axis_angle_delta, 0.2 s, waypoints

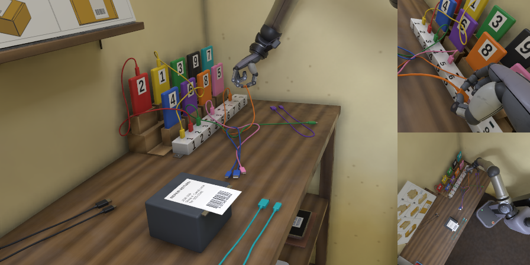R 22 -639 94, 23 24 -94, 73 -68 1, 2, tips 15 29 91, 15 49 92, 6 38 53, -8 36 47. Base. Camera 894 117 419, -61 -70 -38, -73 68 -8

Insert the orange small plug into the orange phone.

position: 0.6 -0.3 1.2; rotation: 0.32 -0.37 -0.87 12.6; gripper: 0.0; thumb: 0.2 1.4 -0.7; index: 0.3 -1.3 -0.7; middle: 0.0 0.0 0.0; ring: 0.0 0.0 0.0
base: 0.0 0.0 0.0
